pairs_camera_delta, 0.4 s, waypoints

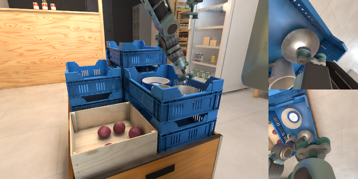R 272 -341 715, 1 94 33, 92 -14 36, 40. L 238 -47 667, 49 86 16, 69 -27 -67, 0. Camera 816, -1 -94 -33

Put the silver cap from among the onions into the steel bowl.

R: position x=+0 y=+0 z=+0 | L: position x=-1 y=+49 z=+16 rotation rx=-0.2 ry=+0.6 rz=+0.4
